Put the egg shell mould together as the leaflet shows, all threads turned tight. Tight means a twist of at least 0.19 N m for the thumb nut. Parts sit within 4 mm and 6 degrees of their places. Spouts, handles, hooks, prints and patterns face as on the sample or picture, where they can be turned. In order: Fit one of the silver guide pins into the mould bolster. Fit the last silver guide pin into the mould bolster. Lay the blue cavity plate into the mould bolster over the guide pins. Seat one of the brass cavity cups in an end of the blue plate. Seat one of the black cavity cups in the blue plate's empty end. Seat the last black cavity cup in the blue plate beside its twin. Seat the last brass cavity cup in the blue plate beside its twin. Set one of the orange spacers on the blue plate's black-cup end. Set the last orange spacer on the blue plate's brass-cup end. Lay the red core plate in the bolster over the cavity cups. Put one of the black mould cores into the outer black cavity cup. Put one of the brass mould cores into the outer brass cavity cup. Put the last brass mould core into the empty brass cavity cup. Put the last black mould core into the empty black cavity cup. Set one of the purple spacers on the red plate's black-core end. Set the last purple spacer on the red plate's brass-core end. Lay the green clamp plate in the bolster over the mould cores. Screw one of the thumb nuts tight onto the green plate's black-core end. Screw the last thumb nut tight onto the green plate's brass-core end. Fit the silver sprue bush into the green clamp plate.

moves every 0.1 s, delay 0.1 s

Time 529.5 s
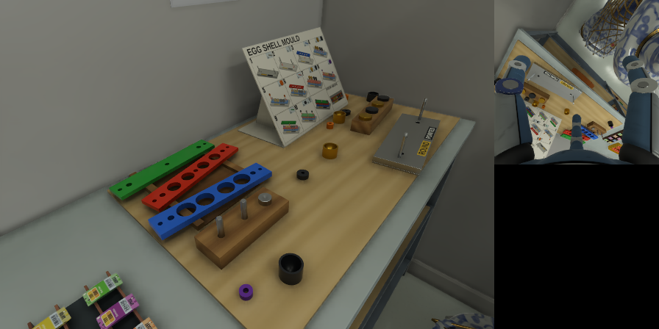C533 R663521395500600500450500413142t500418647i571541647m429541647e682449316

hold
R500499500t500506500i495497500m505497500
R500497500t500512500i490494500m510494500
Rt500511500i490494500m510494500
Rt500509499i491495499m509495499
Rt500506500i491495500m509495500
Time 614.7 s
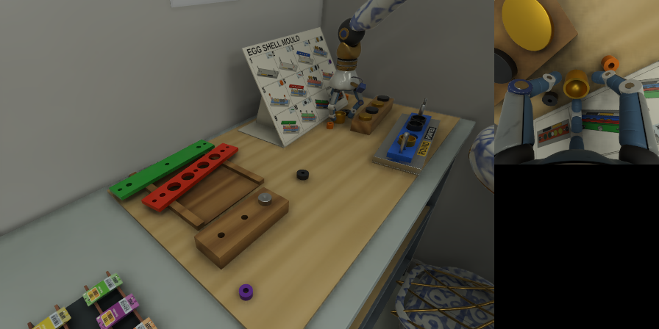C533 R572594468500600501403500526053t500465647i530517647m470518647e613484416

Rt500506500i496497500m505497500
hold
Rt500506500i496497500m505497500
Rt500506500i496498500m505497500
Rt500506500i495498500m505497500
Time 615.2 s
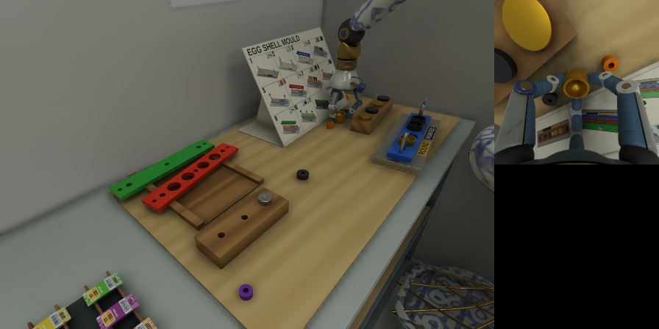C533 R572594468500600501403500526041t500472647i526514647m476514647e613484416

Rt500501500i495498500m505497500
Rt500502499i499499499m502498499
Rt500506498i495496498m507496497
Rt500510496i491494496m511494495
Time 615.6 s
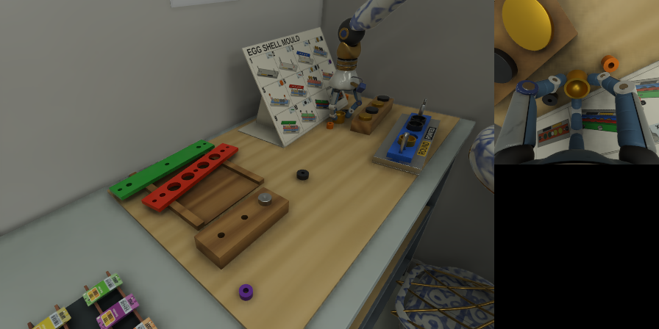C533 R572594468500600501403500526038t500474647i524514647m477513647e613484416

Rt500511496i488494495m512493494
R500498500
R500493500t500509497m511493495
R501485499500497500500
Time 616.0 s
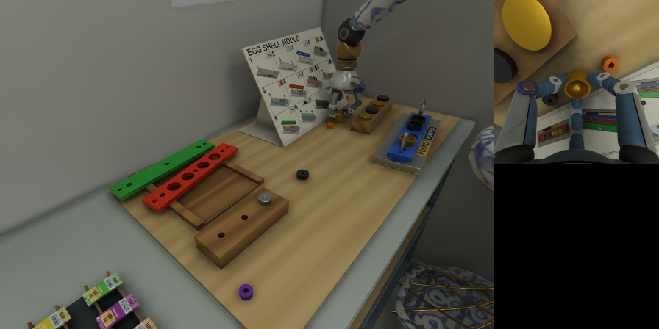C533 R572594468500600501403500526035t500475647i523514646m478513647e613484416

R503477497500493500500
R508471491500489500500
R515470481500486500500
R521476472500484500500
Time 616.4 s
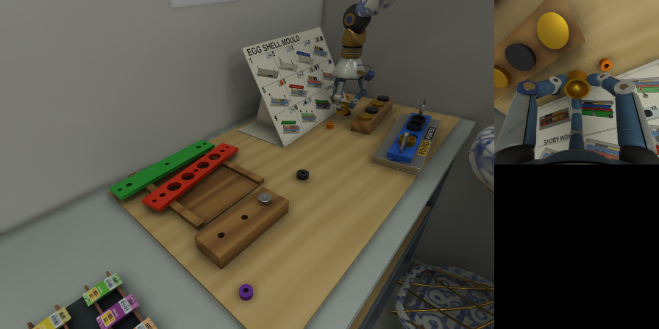C533 R574583465500600501401499514035t500475647i523514646m478513647e617478413

R525485467500483500500i490493495
R527493464499483500500
R529497463499483499500
R529499463500483499500
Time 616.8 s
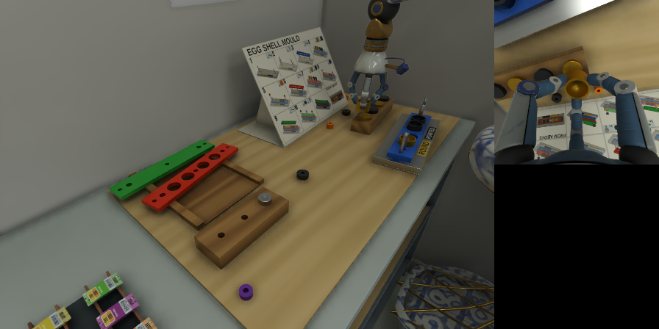C533 R585578450499600501401499488035t500475647i523513646m478513647e627465404

R529500462500483499500
R528499462499484499500
R528499464499484499500
R525499467499485500500
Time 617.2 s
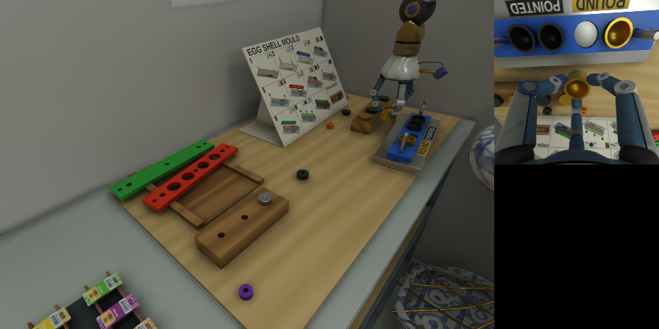C533 R599578431499600501408500460035t500475647i523513646m478513647e639455394

R521499473499488500500
R515500480499491499500
R510500487500494499500
R505499493500497499500
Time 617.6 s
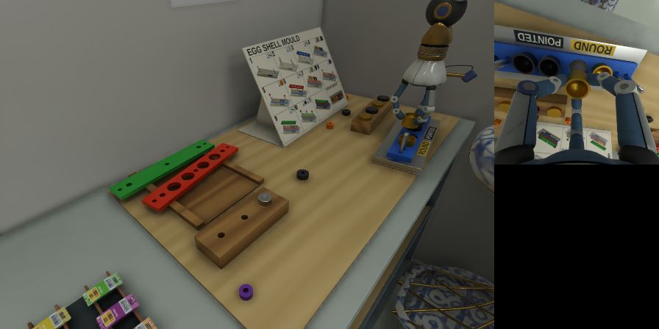C533 R606578421499600501415500447035t500475647i523513646m478513647e645452389

hold
hold
hold
hold
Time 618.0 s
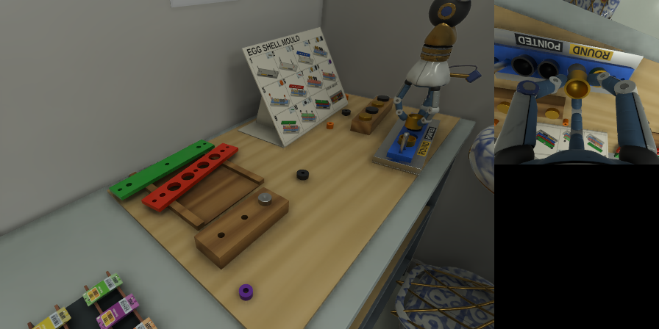C533 R607578421500600501416500446035t500475647i523513646m478513647e645452389

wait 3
R500504500
R501509500
R501514501501500499500
R500516501
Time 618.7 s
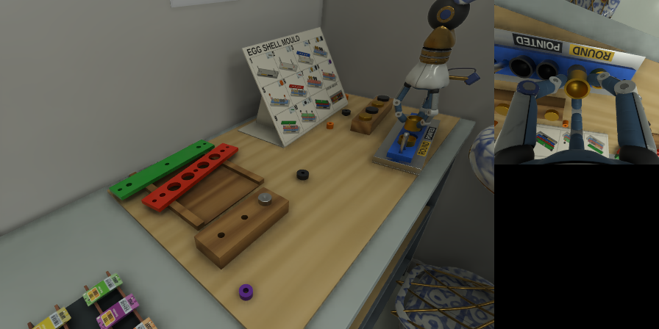C533 R607580421500600501416500446035t500475647i523513646m478513647e644452390

R500514500
R500510500
R500508500
R500508500
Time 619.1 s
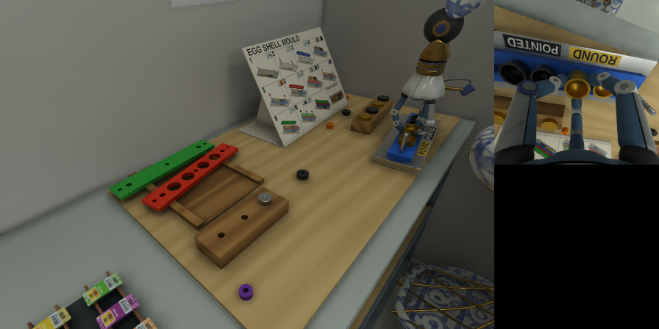C533 R607587421501600502416501446035t500475647i523513646m478513647e638455394

hold
hold
R501499499
hold
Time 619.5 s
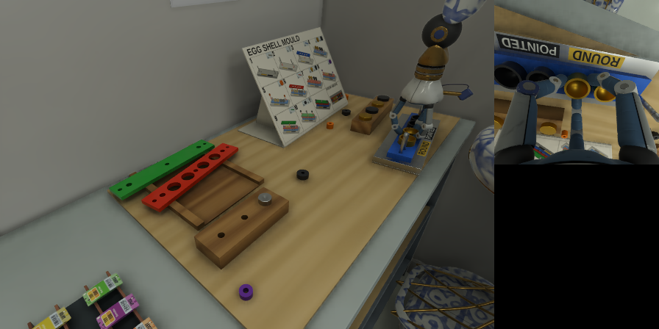C533 R607589421501600502416501446035t500475647i523513646m478513647e637456395

hold
R500500500t500508497i492495497m508495496
Rt500503499i497498499m503498499
Rt500499500i501500500m499500500
Rt500499500i501501500m499501500
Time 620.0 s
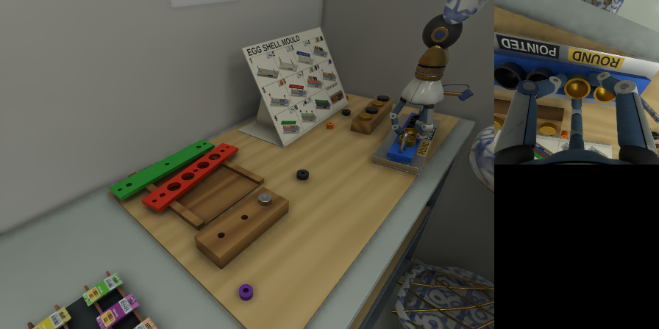C533 R607589421501600502416501446036t500475647i524513646m478513646e637456395

Rt500498500i501501500m498501500
Rt500498500i502501500m498501500
Rt500496500i503502500m497502500
Ri502501500
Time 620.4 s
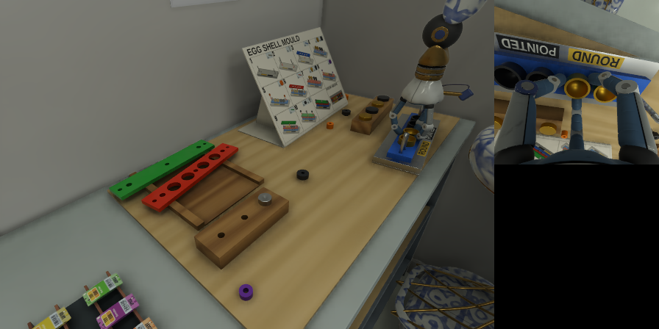C533 R607589421501600502416501446041t500472647i526515646m476514646e637456395

Rt500498500
Rm499500500
R500499501
R500495501
R500489501i499500500
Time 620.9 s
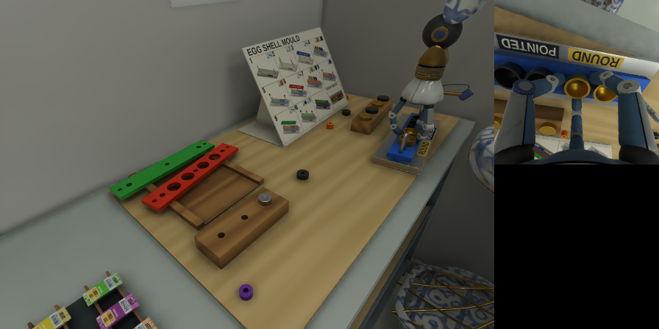C533 R607589421501600502416502446045t500470647i527515646m474515647e637456395

R500480504t500498500i498499500
R500474510t500499500i499499500
R500478526500501500500
R500486541500502500500i500501500
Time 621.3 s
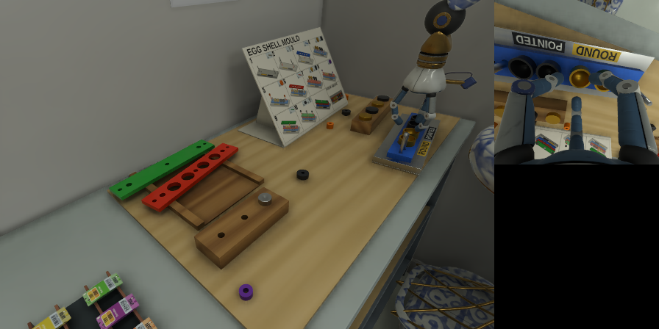C533 R607580425500600502416501446045t500469647i526515646m474515647e644453392

R500495549e492508519
R500502551500501500500
R500505551501502501500
R500506552501502501500
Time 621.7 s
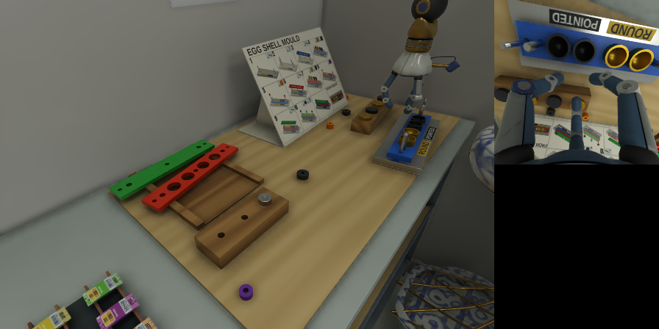C533 R607578446500600501414501448045t500469647i526516646m474515647e640458402

R500506551
R499506551501501500500i501500500
R500506551501502501500
R500506551501502501500
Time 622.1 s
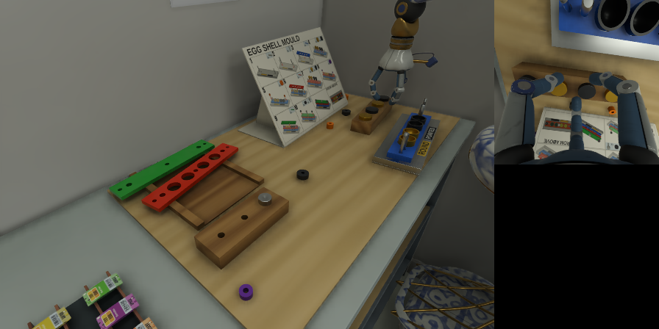C533 R607581469500600501413501450045t500469647i526516646m474515647e637467416

R499506552
R498506551501501500500
R494506551501502501500
R489507550
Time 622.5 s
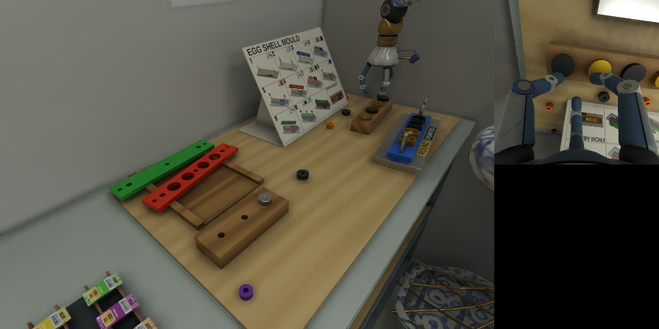C533 R607583489500600501412500452046t500469647i527516646m474515647e636476427

R483507547501502501500
R477506543
R475505535
R477505527502501500500
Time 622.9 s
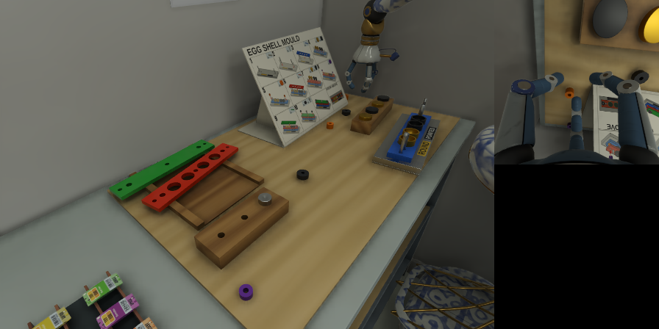C533 R601585510499600501411500454046t500469647i527516646m474515647e633496440

R482503518
R488502510501501501500
hold
R498500501
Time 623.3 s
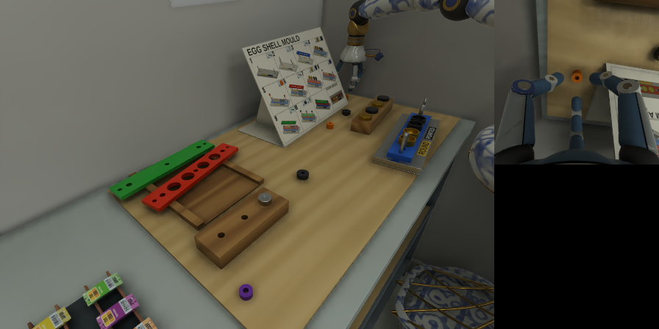C533 R594587519499600502411500455046t500469647i527516646m474515647e629514445

hold
hold
hold
R500505500t500504500i498499500m502499500
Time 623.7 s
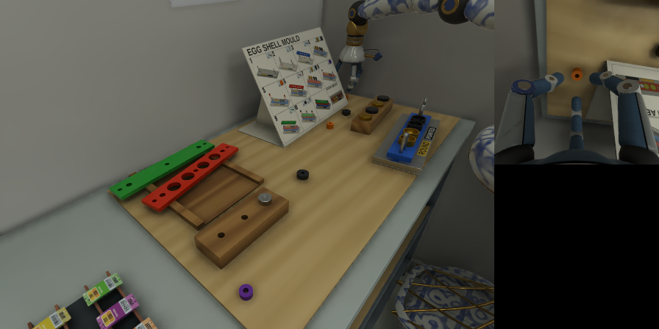C533 R593587519499600502410500455046t500469647i527516646m474515647e629515445

R499511500t500505500i496498500m504498500
R499518500
R499522500i499500500m501499500
R499518500t500505498i495497498m505497498
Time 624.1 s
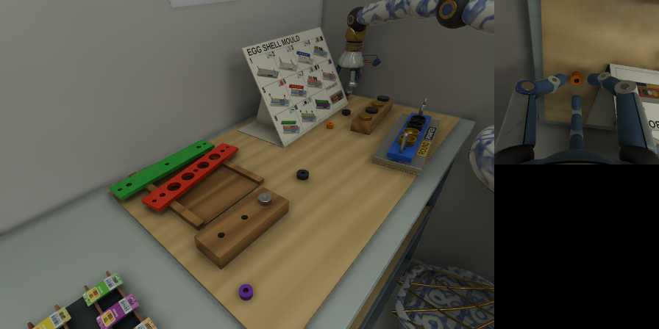C533 R593593519499600502410500455038t500473647i524514646m477513647e629518445

R500511500t500501500i499499500m501500500
R500504500
hold
R500500500t500499500
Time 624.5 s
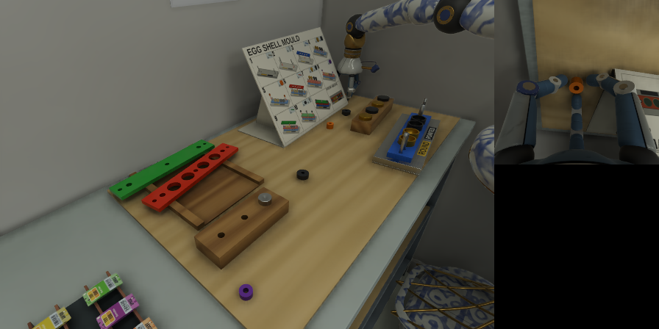C533 R593597519499600502410500455035t500474647i523513646m478513646e628521446

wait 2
Rt500505500i497498500m504498500
hold
Rt500505500i497498500m504497500
Rt500505500i496498500m504497500
Rt500505500m504497500
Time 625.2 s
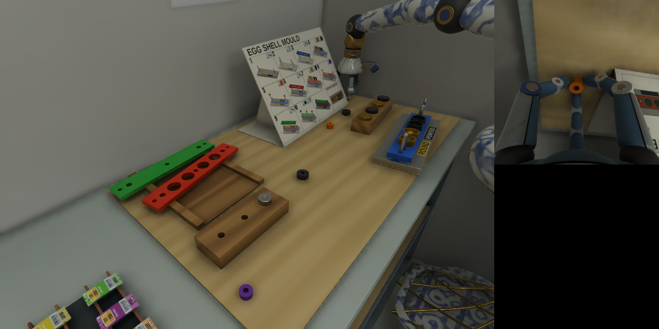C533 R593597519499600502410500455027t500479647i520511646m482511646e628521446

Rt500505500i496498500m504498500
Rt500505500i496498500m504498500
Rt500501500i500499500m501500500
Rt500503498i496497498m505497497
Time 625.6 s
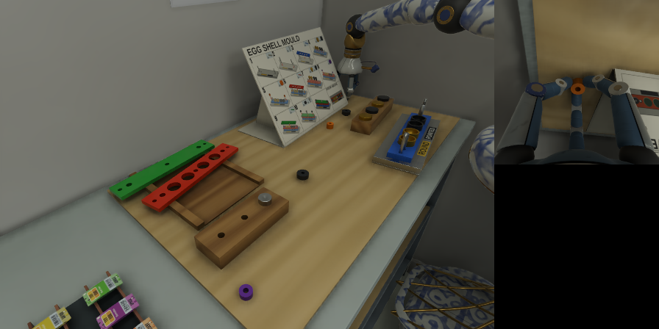C533 R593597519499600502410500455019t500484647i517510647m485509647e628521446

Rt500506496i492495495m509494495
Rt500509495i489494494m511493494
Rt500508496m510494495
R500497500
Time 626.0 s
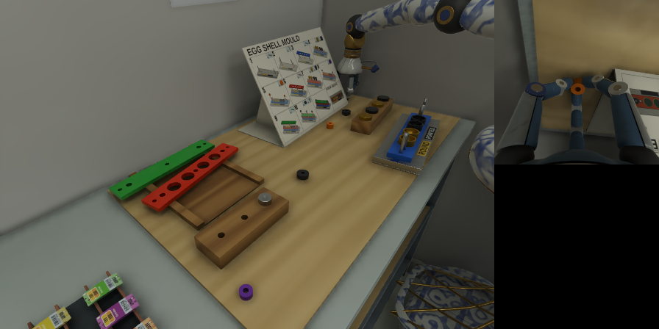C533 R593597519499600502410500455017t500485646i516509646m486508646e628521446

R500493500
R503489495
R508485486
R513482475
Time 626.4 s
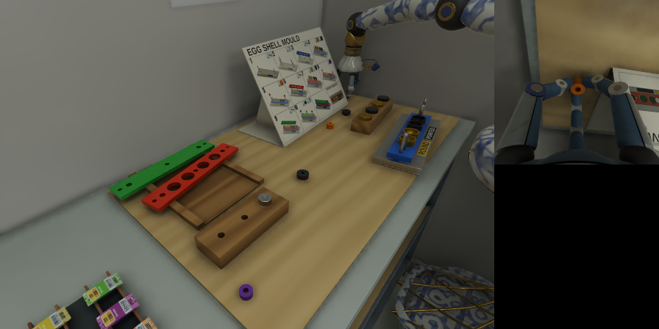C533 R594594518499600502410500455017t500485646i516509646m486508646e629510444

R518482466e505438476
R521484460e507442473
R522485458
R522485457499499499500
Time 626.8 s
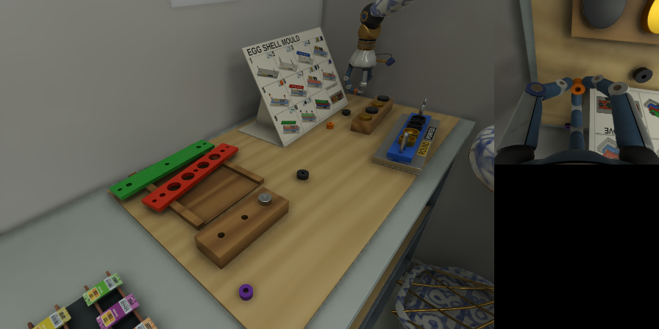C533 R600587505498600503410500455017t500485646i516509646m486508646e631490436

R522486457499498499500
R523486457499495500500
R523486458499492500500
R524486459499491499500
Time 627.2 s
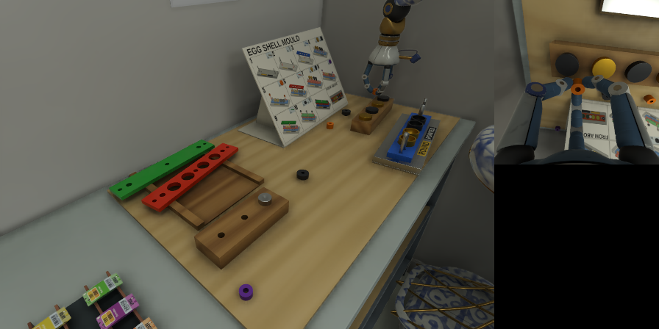C533 R610581486498600503412500452017t500485646i516509646m486508646e638471423

R524486459499490499500
R526486461498490499500
R528486462498490499500
R525488467499491499500
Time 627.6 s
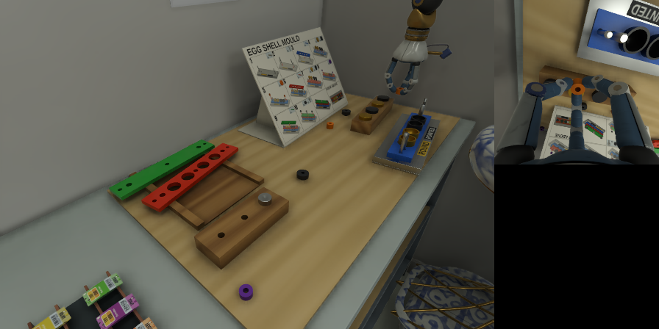C533 R622574465498600503421500438017t500485646i516509646m486508646e649457406

R521490473499492499500
R516492481499494500500
R511495488499497500500
R506497493499498499500
